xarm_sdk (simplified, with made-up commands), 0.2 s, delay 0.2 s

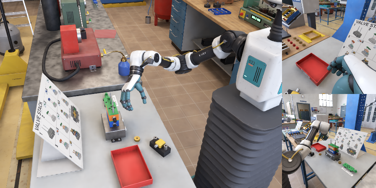R 468 -259 1025, -9 54 -84, 98 20 2, 67, tips 15 6 124, 21 87 125, 4 88 126, -13 88 121, -27 90 109. Base. Camera 906 539 1725, -41 -71 -58, -88 48 2
arm.set_servo_cartesian([467.9, -259.2, 1024.5, 178.8, -33.4, 102.0])
arm.set_gripper_position(591)
arm.move_thumb(14.6, 5.8, 124.2)
arm.move_index(21.3, 87.2, 125.1)
arm.move_middle(3.6, 87.8, 125.5)
arm.move_ring(-12.9, 87.7, 121.3)
arm.move_little(-27.3, 89.8, 108.9)
base.move(0.0, 0.0, 0.0)

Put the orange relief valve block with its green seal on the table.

arm.set_servo_cartesian([502.6, -341.6, 1076.1, 179.7, -31.8, 97.6])
arm.move_thumb(14.7, 5.4, 124.4)
arm.move_index(21.3, 87.0, 125.1)
arm.move_middle(3.6, 87.7, 125.5)
arm.move_ring(-12.9, 87.5, 121.3)
arm.move_little(-27.4, 89.6, 109.0)
base.move(-0.2, -0.2, 0.0)
